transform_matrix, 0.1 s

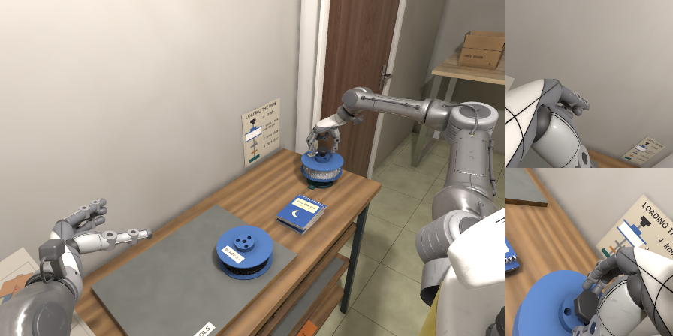R 463 -738 1001, 0 -1 -100, 98 19 0, 51, tips 13 17 134, 26 85 135, 7 85 135, -11 43 71. L 645 34 1234, -13 -96 -26, -99 13 0, 104, tips 9 10 133, 25 -112 135, 7 -113 135, -11 -113 131. Base. Camera 244 308 1599, 38 -75 -54, -90 -42 -4
right matrix: -0.188 0.982 -0.003 0.463 0.982 0.188 -0.006 -0.738 -0.005 -0.004 -1.000 1.001; gripper: 0.051; thumb: 0.013 0.017 0.134; index: 0.026 0.085 0.135; middle: 0.007 0.085 0.135; ring: -0.011 0.043 0.071
left matrix: -0.036 -0.991 -0.126 0.645 -0.257 0.131 -0.958 0.034 0.966 -0.002 -0.259 1.234; gripper: 0.104; thumb: 0.009 0.010 0.133; index: 0.025 -0.112 0.135; middle: 0.007 -0.113 0.135; ring: -0.011 -0.113 0.131
base: 0.000 0.000 0.000

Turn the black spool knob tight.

right matrix: -0.527 0.850 -0.006 0.464 0.850 0.527 -0.002 -0.738 0.001 -0.006 -1.000 1.002; gripper: 0.050; thumb: 0.013 0.018 0.134; index: 0.026 0.084 0.135; middle: 0.007 0.084 0.135; ring: -0.010 0.044 0.071
left matrix: -0.036 -0.991 -0.127 0.645 -0.255 0.132 -0.958 0.035 0.966 -0.002 -0.257 1.234
